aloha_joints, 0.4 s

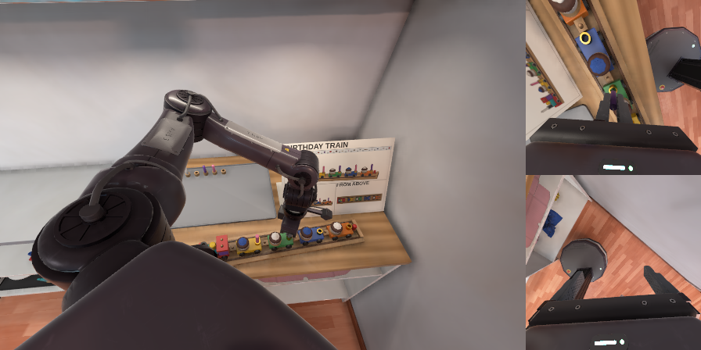R joints 27 121 -29 144 -68 17 132, 264 -361 272, 0 0 -100, 0 -100 0, 110. L joints 84 48 -108 110 -70 -12 82, 402 196 96, 0 0 -100, -93 -37 0, 11. Torso joints 771. Base. Head 42 48. Camera 112 52 720, 49 45 -74, 67 -74 0
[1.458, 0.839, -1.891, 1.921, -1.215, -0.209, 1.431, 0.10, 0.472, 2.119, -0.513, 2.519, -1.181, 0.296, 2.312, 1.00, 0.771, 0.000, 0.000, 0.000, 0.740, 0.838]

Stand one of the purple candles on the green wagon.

[1.440, 0.832, -1.897, 1.904, -1.198, -0.221, 1.421, 0.07, 0.472, 2.119, -0.513, 2.519, -1.181, 0.296, 2.312, 1.00, 0.771, 0.000, 0.000, 0.000, 0.739, 0.838]
